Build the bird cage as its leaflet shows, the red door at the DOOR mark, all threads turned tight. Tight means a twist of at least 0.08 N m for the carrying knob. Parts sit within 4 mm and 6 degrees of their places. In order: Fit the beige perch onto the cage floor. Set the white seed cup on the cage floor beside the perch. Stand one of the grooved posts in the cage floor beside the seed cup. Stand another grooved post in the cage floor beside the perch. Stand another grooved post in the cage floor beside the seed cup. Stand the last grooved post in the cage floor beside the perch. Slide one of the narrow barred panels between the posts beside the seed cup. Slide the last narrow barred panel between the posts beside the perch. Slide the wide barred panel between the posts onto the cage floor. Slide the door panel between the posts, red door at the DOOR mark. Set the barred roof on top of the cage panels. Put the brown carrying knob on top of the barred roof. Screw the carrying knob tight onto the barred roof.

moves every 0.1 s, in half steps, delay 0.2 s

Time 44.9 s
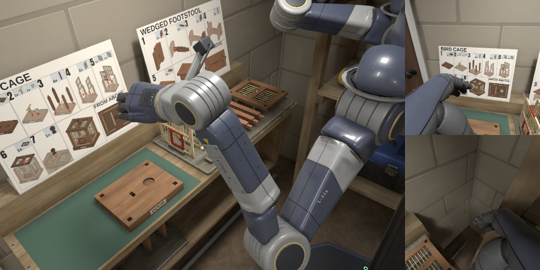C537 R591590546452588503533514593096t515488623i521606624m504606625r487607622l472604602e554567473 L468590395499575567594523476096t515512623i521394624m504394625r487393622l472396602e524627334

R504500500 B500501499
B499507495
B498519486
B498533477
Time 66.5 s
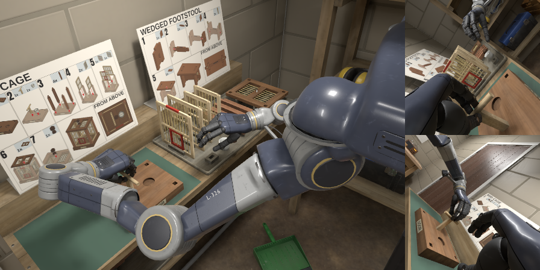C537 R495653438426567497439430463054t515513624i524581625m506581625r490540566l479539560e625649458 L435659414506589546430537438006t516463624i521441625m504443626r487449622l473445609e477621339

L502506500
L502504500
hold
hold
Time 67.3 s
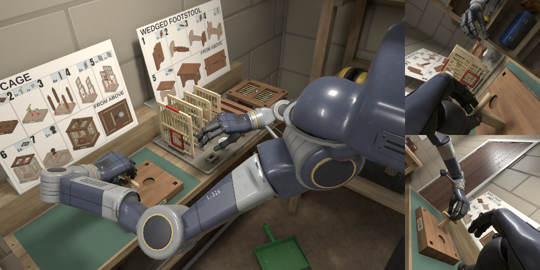C537 R496653438428569499436432464054t515513624i524581625m506581625r490540566l479539560e625650456 L435661414506588546430537438006t516463624i521441625m503442625r487449622l473445609e477622339

R533512544504538462500 Lt500504500i500497500m500497500r500496500l500496500
R534518550503540458500 L502498498t500505500i500496500m500495500r500494500l500494500
R529522558505542456500 L501486494t500511500i500491500m500490500r500483500l498487500
R522524565505542458500 L501470488i500494500r500486500l499488500
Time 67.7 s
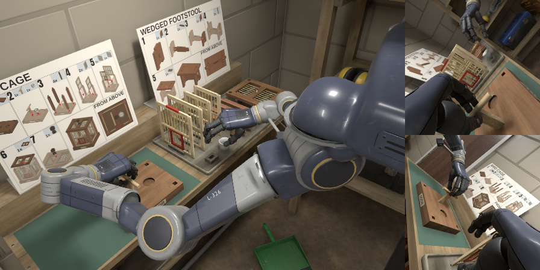C537 R503656447448584515415451481054t515513624i524581625m506581625r490540566l479539560e622657438 L436662413506588546430537438012t515466625i521438626m503439626r487446621l473441609e477622339

R514524566504538462500 L500454480l500491500
R509524559504534466500 L501446472m501499500r500497500
R505518545505526476500 L501452474
R502512530504518484500 L502464482
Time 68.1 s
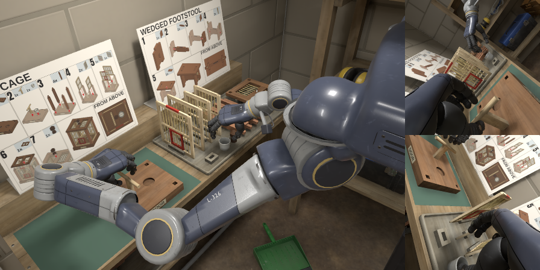C537 R508662461482594528402480507054t515513624i524581625m506581625r490540566l479539560e614654448 L435655410506589546430537438030t515475624i521431626m503430626r487431621l472429609e477621337

R502506514501508492500 L503478490
R504500504
hold
R504500500500500500500
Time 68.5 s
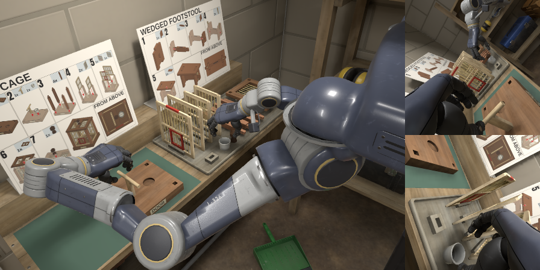C537 R509665467495595530402490518054t515513624i524581625m506581625r490540566l479539560e607651455 L435649407506589546430537438030t515476624i521431626m504431626r487431622l472428609e477619333

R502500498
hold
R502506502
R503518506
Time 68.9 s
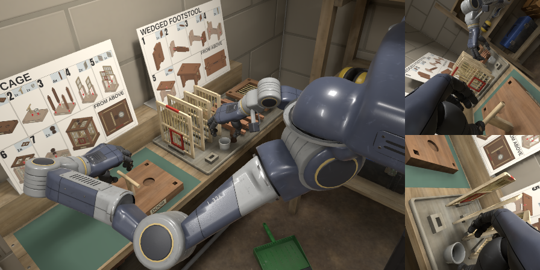C537 R509665467496595530402490518054t515513624i524581625m506581625r490540566l479539560e607651455 L435649407506589546430537438030t515476624i521431626m504431626r487431622l472428609e477619333

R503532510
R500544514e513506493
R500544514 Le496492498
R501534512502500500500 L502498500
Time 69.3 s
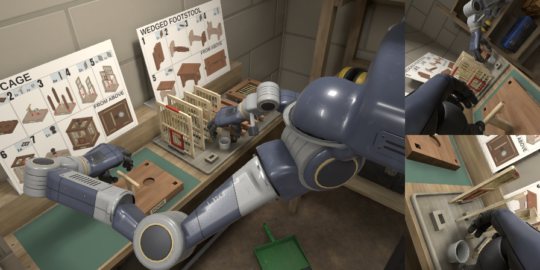C537 R508670468496595530402490518054t515513624i524581625m506581625r490540566l479539560e609652453 L435649407506589546430537438030t515476624i521431626m504431626r487431622l472428609e477619333

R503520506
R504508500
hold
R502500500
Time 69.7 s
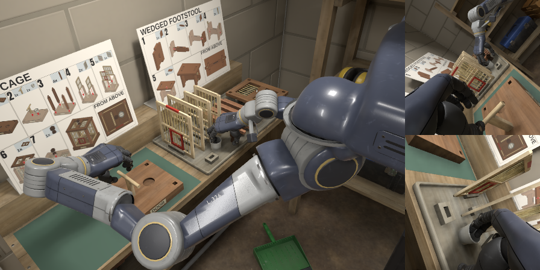C537 R508677471496595531402490518054t515513624i524581625m506581625r490540566l479539560e611653451 L435649407506589546430537438030t515476624i521431626m504431626r487431622l472428609e476618333

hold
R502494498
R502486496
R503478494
